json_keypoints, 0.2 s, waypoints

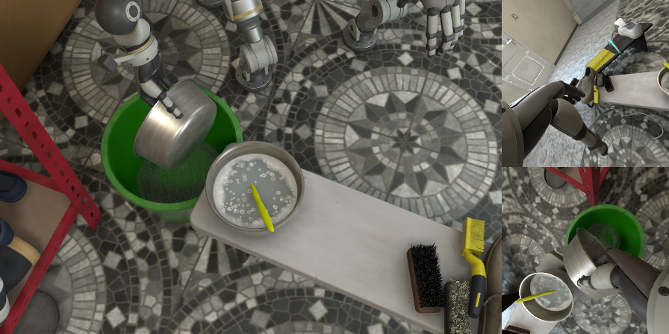R 422 -417 143, 79 44 -42, -29 -33 -90, 0, tips 14 40 105, 17 49 106, 2 48 105, -11 48 101, -23 52 92. L 542 -51 334, 0 0 -100, -100 0 0, 81, tips 13 10 103, 18 -89 104, 3 -89 105, -11 -90 102, -24 -88 86. Camera 971 -497 1052, -40 16 -90, 40 92 -1
{"right": {"points": [326.5, -470.2, 193.1, 424.5, -413.6, 152.0, 418.7, -420.2, 134.0], "thumb": [13.9, 39.7, 104.5], "index": [17.2, 49.3, 106.0], "middle": [1.8, 48.0, 105.0], "ring": [-10.6, 48.0, 101.1], "little": [-23.0, 52.4, 91.6]}, "left": {"points": [541.7, -51.1, 454.4, 491.3, -51.1, 334.4, 591.9, -51.2, 334.3], "thumb": [12.6, 10.3, 103.3], "index": [17.7, -89.0, 104.3], "middle": [3.4, -89.5, 105.3], "ring": [-10.6, -90.1, 102.1], "little": [-23.7, -87.9, 85.8]}}

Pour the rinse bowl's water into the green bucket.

{"right": {"points": [302.8, -483.4, 179.2, 405.3, -424.4, 156.5, 402.1, -429.5, 137.4], "thumb": [19.6, 80.4, 75.0], "index": [16.2, 22.3, 92.0], "middle": [4.1, 36.0, 99.6], "ring": [-10.0, 45.2, 100.1], "little": [-23.0, 50.6, 91.6]}, "left": {"points": [541.6, -51.2, 454.6, 491.3, -51.1, 334.6, 591.9, -51.2, 334.6]}}
